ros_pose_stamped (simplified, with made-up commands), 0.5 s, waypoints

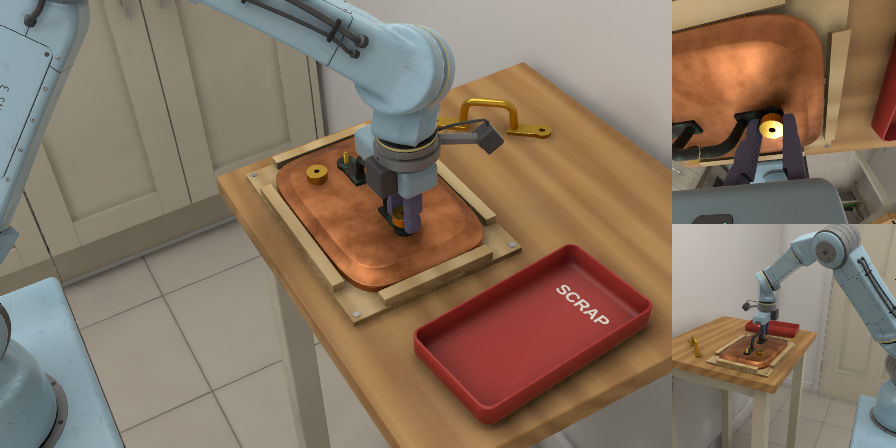R 555 -104 51, 0 -1 -100, 4 -100 1, 24. Camera 198 -744 709, 29 69 -67, 89 -45 -8
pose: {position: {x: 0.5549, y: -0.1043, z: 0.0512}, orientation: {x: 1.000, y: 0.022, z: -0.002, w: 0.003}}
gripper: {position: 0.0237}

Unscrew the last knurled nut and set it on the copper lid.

pose: {position: {x: 0.5659, y: -0.0970, z: 0.0503}, orientation: {x: 0.829, y: 0.559, z: -0.002, w: 0.001}}
gripper: {position: 0.0147}
